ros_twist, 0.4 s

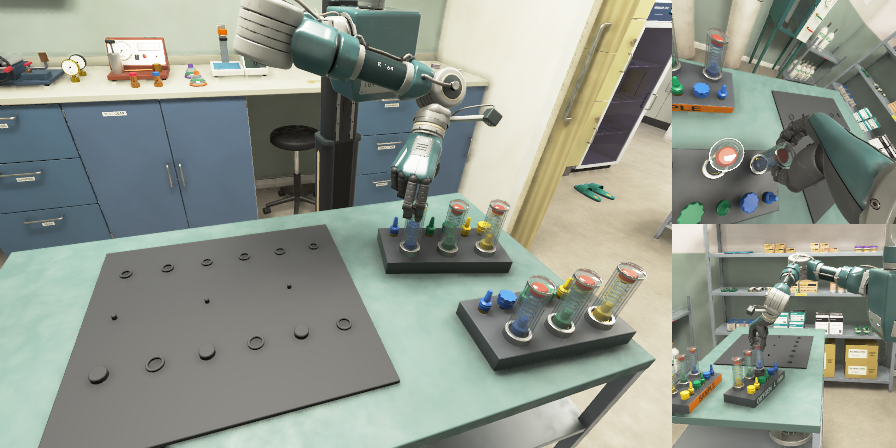R 510 -145 141, 0 1 -100, 61 -79 -1, 28, tips 14 25 124, 24 68 125, 6 68 125, -10 42 56, -22 42 51. Base. Camera 952 -562 501, -72 39 -57, 45 89 4

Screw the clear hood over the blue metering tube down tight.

twist: {linear: {x: 0.000, y: 0.001, z: -0.001}, angular: {x: 0.01, y: 0.01, z: -1.78}}
gripper: {position: 0.013}
thumb: {thumb_x: 0.000, thumb_y: 0.000, thumb_z: 0.000}
index: {index_x: 0.000, index_y: 0.000, index_z: 0.000}
middle: {middle_x: 0.000, middle_y: 0.000, middle_z: 0.000}
ring: {ring_x: 0.000, ring_y: 0.000, ring_z: 0.000}
little: {little_x: 0.000, little_y: 0.000, little_z: 0.000}
cmd_vel: {linear: {x: 0.000, y: 0.000}, angular: {z: 0.000}}
